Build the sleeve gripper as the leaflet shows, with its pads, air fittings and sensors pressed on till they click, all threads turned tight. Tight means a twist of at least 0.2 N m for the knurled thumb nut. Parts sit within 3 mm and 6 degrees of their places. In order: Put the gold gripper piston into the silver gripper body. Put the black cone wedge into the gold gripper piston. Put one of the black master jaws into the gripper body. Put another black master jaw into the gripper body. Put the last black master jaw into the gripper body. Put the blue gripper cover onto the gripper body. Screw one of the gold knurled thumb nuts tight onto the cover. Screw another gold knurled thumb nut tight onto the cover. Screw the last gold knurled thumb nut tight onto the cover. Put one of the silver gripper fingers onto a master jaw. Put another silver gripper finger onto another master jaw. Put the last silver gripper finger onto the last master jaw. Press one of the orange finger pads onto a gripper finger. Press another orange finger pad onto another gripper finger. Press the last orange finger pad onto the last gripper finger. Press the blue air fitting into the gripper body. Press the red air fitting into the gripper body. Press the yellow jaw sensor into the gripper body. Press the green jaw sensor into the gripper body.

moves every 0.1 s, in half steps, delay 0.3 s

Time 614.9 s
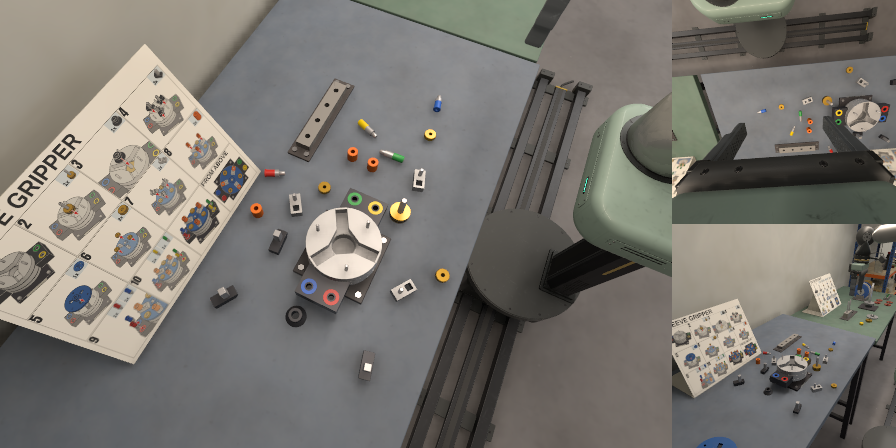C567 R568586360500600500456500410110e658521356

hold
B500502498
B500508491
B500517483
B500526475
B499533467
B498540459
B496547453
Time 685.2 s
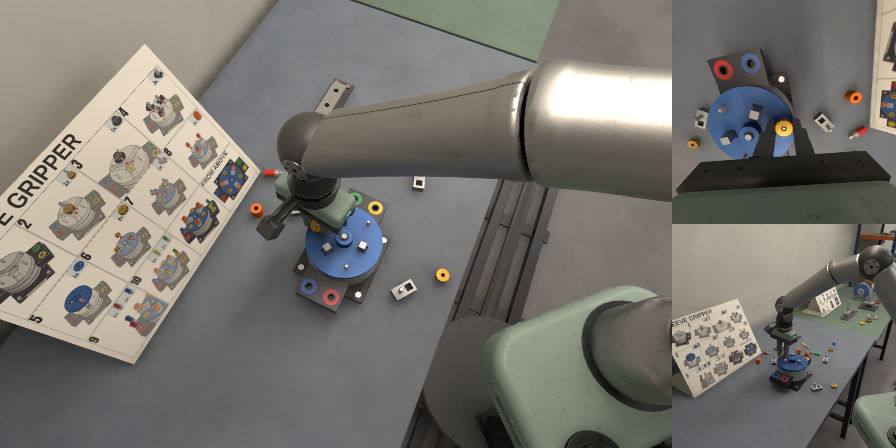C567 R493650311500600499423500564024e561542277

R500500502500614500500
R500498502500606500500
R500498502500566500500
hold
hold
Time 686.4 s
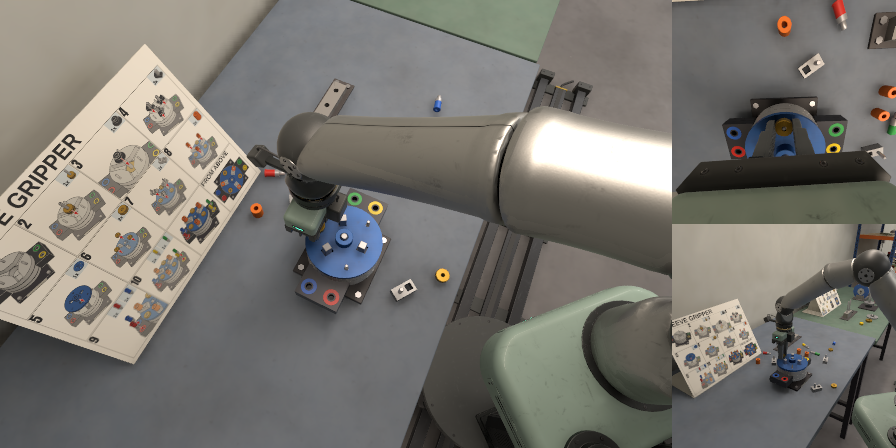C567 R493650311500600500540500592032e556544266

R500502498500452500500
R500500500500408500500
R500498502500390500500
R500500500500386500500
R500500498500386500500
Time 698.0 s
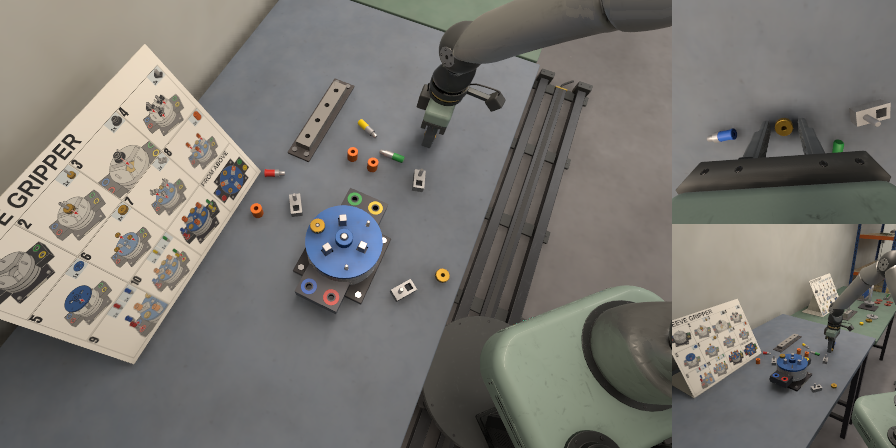C567 R552671373500600500463500407040e588548320

hold
hold
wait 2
R498474500500492500500
R496446497500478500500
R491424484500448500500
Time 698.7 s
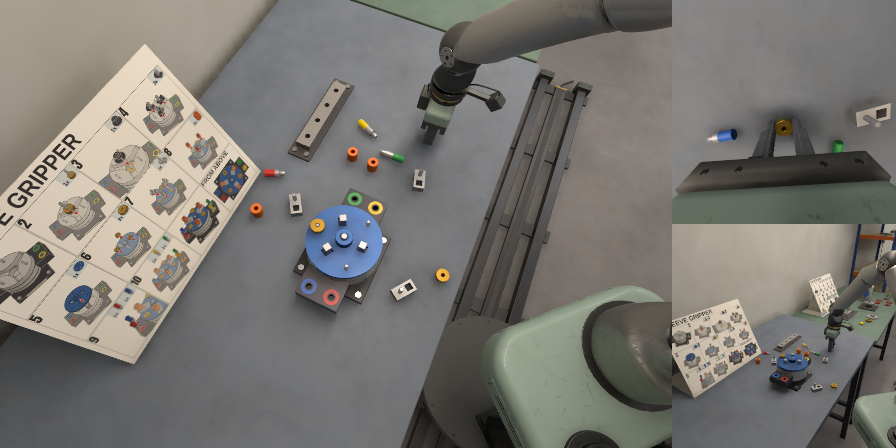C567 R552671373500600500463500407024e588548320

R484414470500422500500
R473418454500410500500
R466432444500406500500
R463448440500406500500
R462458437498406500500
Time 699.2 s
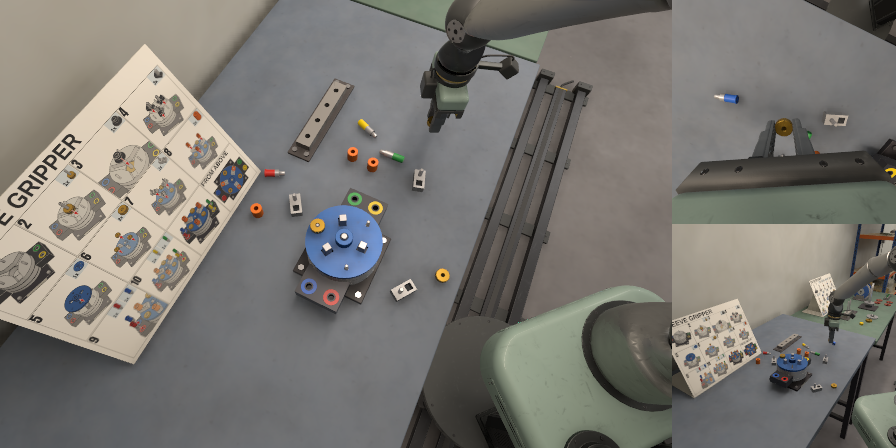C567 R549653368500600500508500400024e594541313

R462466435498406498500
R460472433500406500500
R459478431500406500500
R458482433500406500500
R457486432498408500500
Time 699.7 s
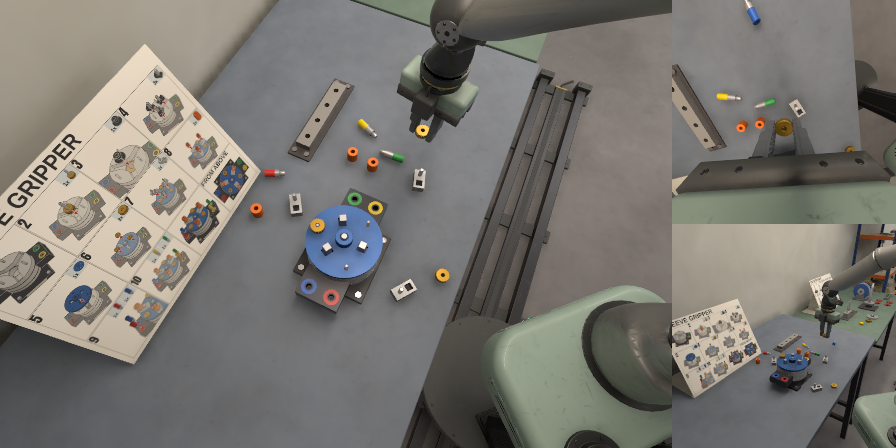C567 R538640351500600500584500446024e599534304

R457490428498406500500
R454496423500406500500
R453502421500406500500
R451512419498408500500
R453522421498414500500
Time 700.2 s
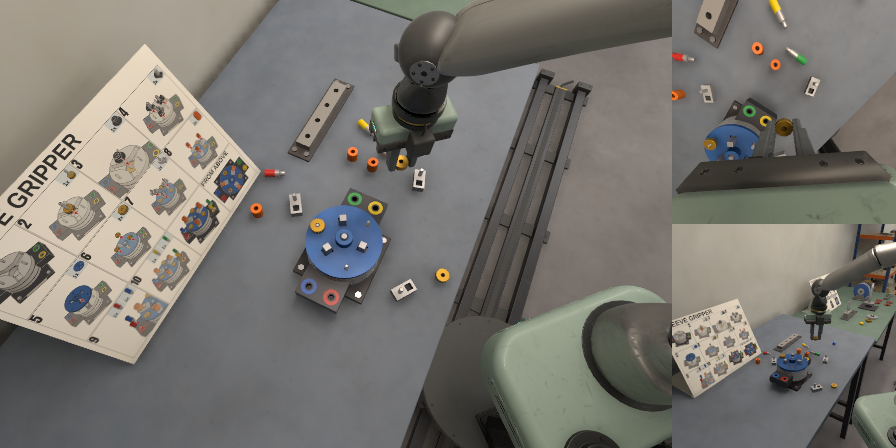C567 R526636331501600500594499533024e599532301

R466534444500438502500
R483540472500464502500
R494528491
R498510498500498500500
R500500500500500500500
